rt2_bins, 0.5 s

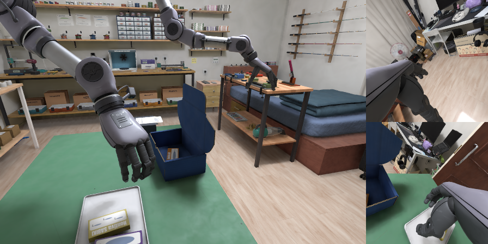R 251 -484 90, -1 1 -100, 87 -49 -2, 52, tips 15 13 125, 24 80 125, 5 81 125, -14 81 122, -35 81 109. L 600 165 163, 0 0 -100, -100 0 0, 96, tips 15 12 123, 26 -105 124, 5 -106 125, -16 -106 122, -40 -102 103. Base. Camera 447 -854 358, -20 91 -36, 98 22 0

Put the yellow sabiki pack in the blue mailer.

0 112 72 114 126 127 61 115 128 128 128 128 128 128 128 128 128 128 128 128 128 128 128 128 128 128 128 128 128 0 128 128 128 128 128 128 128 128 128 128 128 128 128 128 128 128 128 128
